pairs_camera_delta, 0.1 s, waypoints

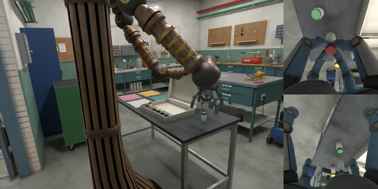R 445 65 1148, 5 97 26, -17 -24 95, 195, tips 0 -110 179, 109 0 179, 0 109 179, -109 0 179. L 524 34 1365, 6 96 26, -96 -1 28, 25, tips 0 23 178, 23 0 179, 0 -22 178, -22 -1 179. Base. Camera 590, -5 -97 -26

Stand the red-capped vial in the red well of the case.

R: position x=+0 y=+0 z=+0 rotation rx=+0.0 ry=+0.0 rz=-0.1 | L: position x=-89 y=-6 z=+29 rotation rx=-0.2 ry=-0.1 rz=+0.4 grip=-14 thumb thumb_x=+0 thumb_y=-12 thumb_z=-6 index index_x=-19 index_y=+0 index_z=-10 middle middle_x=+0 middle_y=+17 middle_z=-9 ring ring_x=+18 ring_y=+0 ring_z=-10
